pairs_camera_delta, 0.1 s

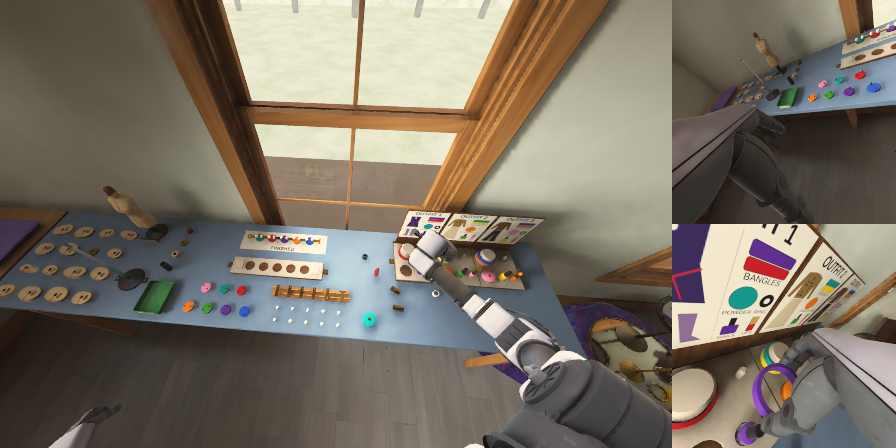R 393 128 896, 1 59 81, 90 -36 26, 66, tips 15 5 124, 24 86 126, 5 86 125, -12 43 56, -28 40 50. L -482 468 487, 0 59 81, 59 65 -47, 96, tips 15 12 123, 26 -105 124, 5 -106 125, -16 -106 122, -40 -102 103. Base. Camera 908, 0 -59 -81

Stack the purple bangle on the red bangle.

R: position x=-20 y=-9 z=+15 rotation rx=+0.0 ry=+0.6 rz=+0.8 grip=-15 thumb thumb_x=+1 thumb_y=+12 thumb_z=+0 index index_x=+0 index_y=-6 index_z=+0 middle middle_x=+0 middle_y=-6 middle_z=-1 ring ring_x=+0 ring_y=+0 ring_z=+0 little little_x=+0 little_y=+0 little_z=+0 | base forward=+0 left=+0 turn_left=+0.0
